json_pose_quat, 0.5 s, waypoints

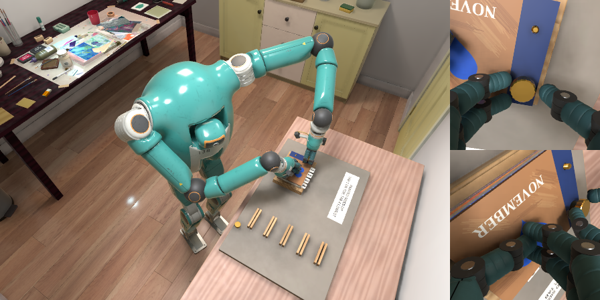R 385 238 70, 6 65 -76, 7 75 65, 0, tips 0 2 143, 12 6 147, -12 5 147. L 380 334 83, 0 1 -100, -48 88 1, 25, tips 0 22 146, 12 -20 146, -12 -20 146. Base. Camera 774 -450 1100, -49 40 -77, 63 78 0
{"right": {"position": [0.385, 0.238, 0.070], "rotation": [0.016, 0.043, 0.937, 0.347], "gripper": 0.000, "thumb": [0.000, 0.002, 0.143], "index": [0.012, 0.006, 0.147], "middle": [-0.012, 0.005, 0.147]}, "left": {"position": [0.380, 0.334, 0.083], "rotation": [0.000, -0.250, 0.968, 0.006], "gripper": 0.025, "thumb": [0.000, 0.022, 0.146], "index": [0.012, -0.020, 0.146], "middle": [-0.012, -0.020, 0.146]}, "base": [0.000, 0.000, 0.000]}

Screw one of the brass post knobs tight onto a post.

{"right": {"position": [0.385, 0.238, 0.067], "rotation": [0.015, 0.044, 0.937, 0.345], "index": [0.012, 0.001, 0.145], "middle": [-0.012, -0.001, 0.145]}, "left": {"rotation": [0.001, -0.233, 0.972, 0.006], "gripper": 0.011, "thumb": [0.000, 0.014, 0.146], "index": [0.012, -0.013, 0.147], "middle": [-0.012, -0.012, 0.147]}}
